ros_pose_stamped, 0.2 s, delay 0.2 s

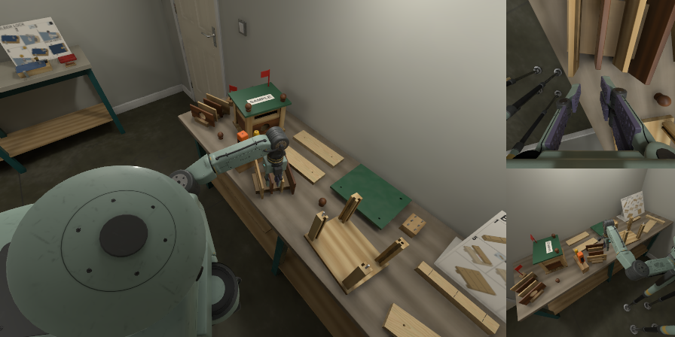R 465 440 146, -1 -1 -100, 99 16 -1, 32. Base. Camera 312 -158 957, 7 64 -76, 99 -12 0
pose: {position: {x: 0.4653, y: 0.4398, z: 0.1460}, orientation: {x: 0.649, y: 0.761, z: -0.004, w: 0.000}}
gripper: {position: 0.0316}
base: {forward: 0.0000, left: 0.0000, turn_left: 0.000}

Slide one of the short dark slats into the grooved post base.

pose: {position: {x: 0.4803, y: 0.5137, z: 0.1321}, orientation: {x: 0.691, y: 0.723, z: -0.002, w: 0.000}}
base: {forward: 0.0000, left: -0.0001, turn_left: 0.000}
